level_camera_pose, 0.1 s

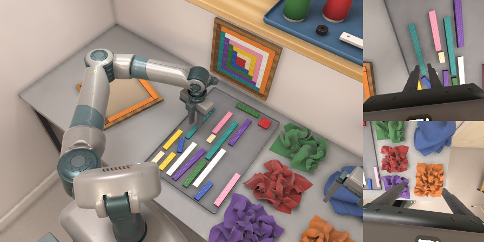R 452 891 329, 0 100 0, 72 0 -70, 128. L 47 1106 786, -1 100 0, 74 0 -67, 28. Camera 1172, -1 81 59, 100 1 0
R613723332500600500572500430128 L512777447499600500574500433028

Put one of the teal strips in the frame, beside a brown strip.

L530777439500600500578500437028
